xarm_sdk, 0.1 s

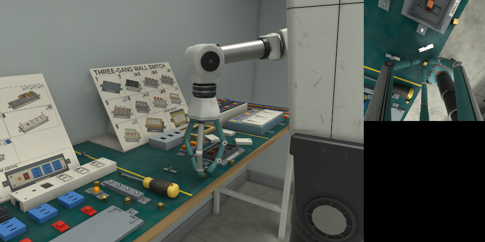R 348 -250 23, 0 0 -100, -99 11 0, 27, tips 0 -20 200, 17 10 199, -17 10 200. Base. Camera -28 354 359, 57 -77 -27, -80 -59 1
arm.set_servo_cartesian([347.7, -250.1, 22.6, 179.8, 0.0, -96.1])
arm.set_gripper_position(131)
arm.move_thumb(0.0, -20.1, 199.7)
arm.move_index(17.1, 10.3, 199.4)
arm.move_middle(-17.0, 9.7, 199.8)
base.move(0.0, 0.0, 0.0)

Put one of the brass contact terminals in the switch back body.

arm.set_servo_cartesian([347.2, -251.0, 15.5, 179.9, -0.1, -96.1])
arm.set_gripper_position(129)
arm.move_index(17.2, 10.2, 199.4)
arm.move_middle(-17.1, 9.7, 199.8)
base.move(0.0, -0.1, 0.0)
